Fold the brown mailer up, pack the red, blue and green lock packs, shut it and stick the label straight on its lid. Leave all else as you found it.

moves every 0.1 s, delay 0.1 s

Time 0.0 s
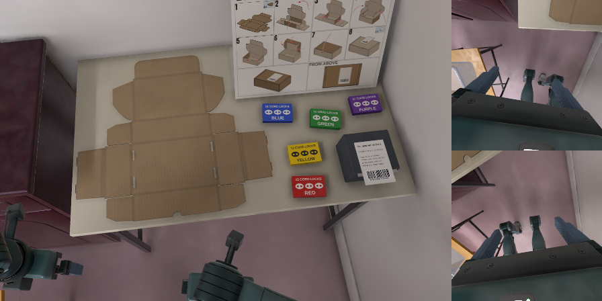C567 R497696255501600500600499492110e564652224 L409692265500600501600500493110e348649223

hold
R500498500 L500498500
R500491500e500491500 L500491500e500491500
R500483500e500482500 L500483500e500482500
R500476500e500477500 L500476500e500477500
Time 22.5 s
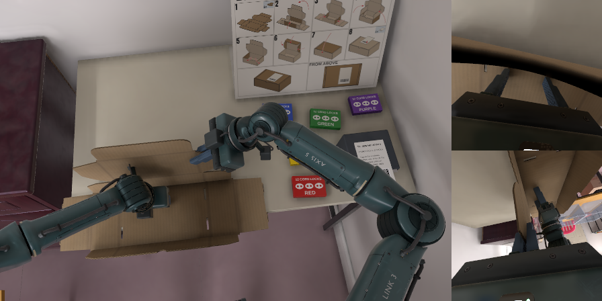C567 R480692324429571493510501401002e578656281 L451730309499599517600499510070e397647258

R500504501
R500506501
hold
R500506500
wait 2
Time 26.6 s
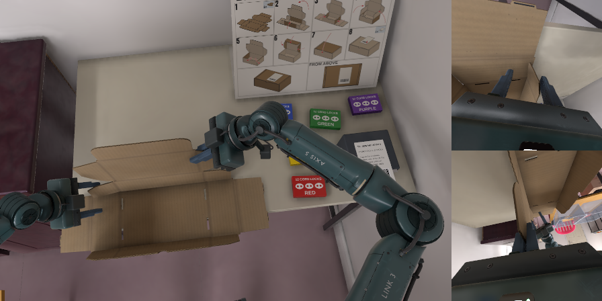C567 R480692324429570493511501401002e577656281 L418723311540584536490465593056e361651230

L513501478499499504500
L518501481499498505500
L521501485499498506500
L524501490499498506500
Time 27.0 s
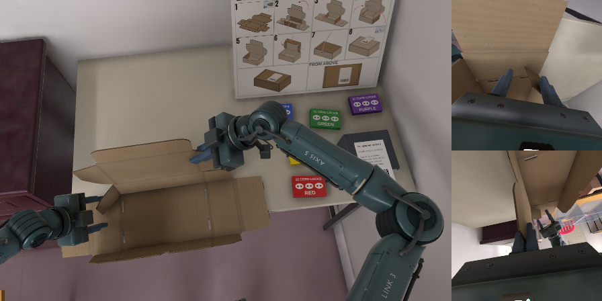C567 R480692324430571492511501401002e577656282 L423723302533587536490465593056e360646229

L525500496499498506500e516489519
L526500501499498506500e521490523
L525500507499498505500e522493523
L523501512499499505500
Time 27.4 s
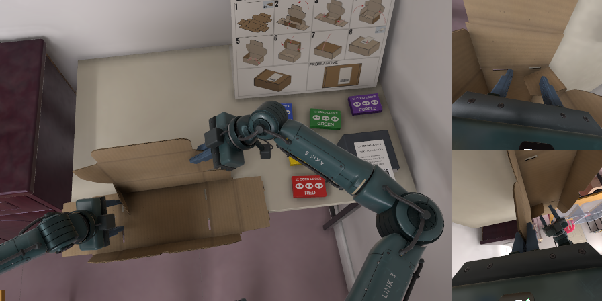C567 R480692324429570493511501401002e577656282 L433723300524590536490465593055e366642236

L520500517499499505500
L516500519499498504500
L511500519500498504500
L505496512500499503491
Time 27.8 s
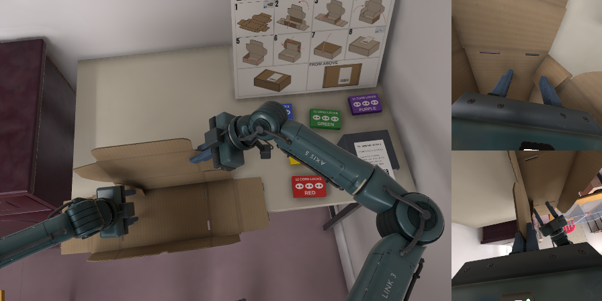C567 R480692324429570493511501401002e577656281 L441723307517592535489466593055e376641245

L500487502
L493478490498501498479e489485489
L486472480495501496500
L481471473492501494487
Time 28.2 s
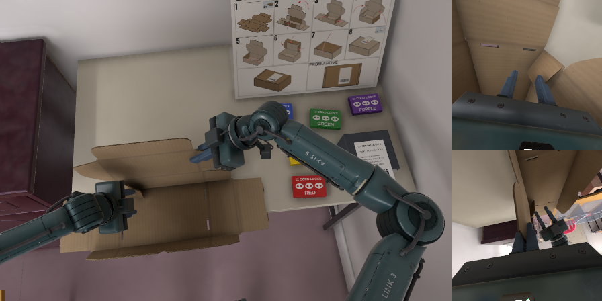C567 R480692325429570493510501401002e577656281 L440717306517593533490468594034e377638246

L479474468490502492500
L480484464493502492492
L483498459498502495500
L487508456503501497493
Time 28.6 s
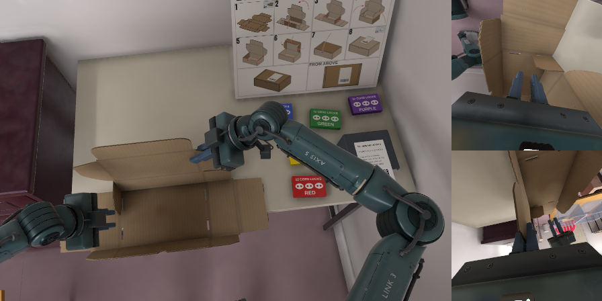C567 R480692325429570493510501401002e577656281 L432708292527593524490478597018e365635233

L489513456505501498500e477505464
L490515456506500499497
L491515456507500499500e479519459
L494520462506501499495e481527463
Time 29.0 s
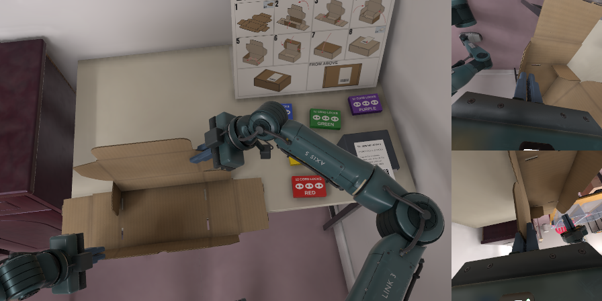C567 R480692325429570493510501401002e577656281 L427713274529590531490470595005e354638217

L498529474505501499500e488532476
L502533489e496531494
Re500504500 L505532501501500500500e502530505
L501521511e504520509
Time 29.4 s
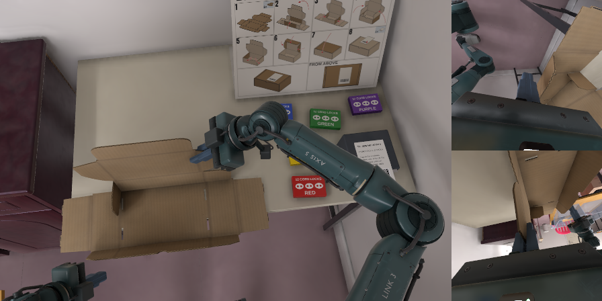C567 R480692324429570493510501401002e577656281 L426725265531588537490465593000e349650207

L492505516498500500500e503503506
L486493520496500500500
L486487523496500500500
L490487524495500501500
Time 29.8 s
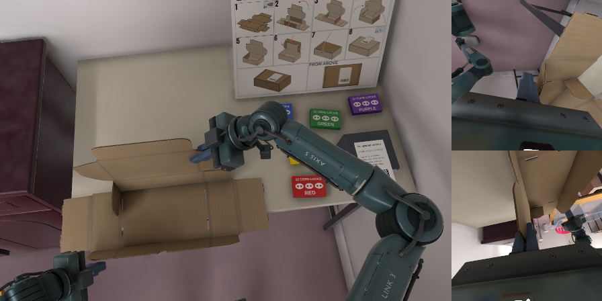C567 R480692324429570493510501401002e577657281 L423726272531589534490468594000e350653209

L496487524495499501500
L503487525495499501500
L508488524494499502500
L515490521494499502500
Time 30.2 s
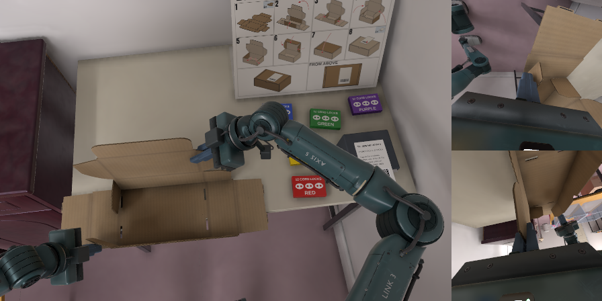C567 R480692325429570494510501401002e578657281 L422721281529592527490475596000e353650216

L521492518494499502500e519491532
L524494513496500503500e521491531
L526497509500500504500e519493526
L527501502502499504500e518496522
